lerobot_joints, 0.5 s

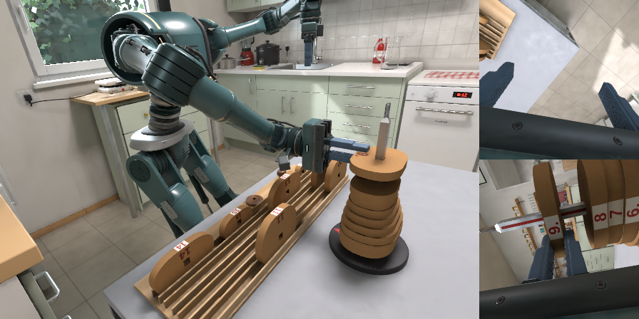R joints 82 45 -123 101 -18 -86 36, 597 -315 203, 92 -39 0, 0 0 -100, 15. L joints 104 40 -86 97 102 -102 58, 463 176 343, 0 0 -100, 0 100 0, 110. Torso joints 410. Base. Camera 517 -852 433, -29 86 -41, 96 28 -8
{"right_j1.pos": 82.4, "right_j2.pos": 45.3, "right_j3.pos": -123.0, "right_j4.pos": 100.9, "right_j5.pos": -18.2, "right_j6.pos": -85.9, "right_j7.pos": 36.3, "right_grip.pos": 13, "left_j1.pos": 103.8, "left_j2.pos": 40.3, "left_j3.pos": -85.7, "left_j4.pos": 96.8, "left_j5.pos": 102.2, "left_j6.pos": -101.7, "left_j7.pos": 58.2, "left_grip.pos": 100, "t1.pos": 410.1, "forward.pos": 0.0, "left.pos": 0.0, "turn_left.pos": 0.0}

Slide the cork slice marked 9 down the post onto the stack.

{"right_j1.pos": 80.4, "right_j2.pos": 44.3, "right_j3.pos": -122.9, "right_j4.pos": 98.9, "right_j5.pos": -19.2, "right_j6.pos": -85.9, "right_j7.pos": 37.6, "right_grip.pos": 27, "left_j1.pos": 103.8, "left_j2.pos": 40.3, "left_j3.pos": -85.7, "left_j4.pos": 96.9, "left_j5.pos": 102.2, "left_j6.pos": -101.7, "left_j7.pos": 58.2, "left_grip.pos": 100, "t1.pos": 410.2, "forward.pos": 0.0, "left.pos": -0.1, "turn_left.pos": 0.0}
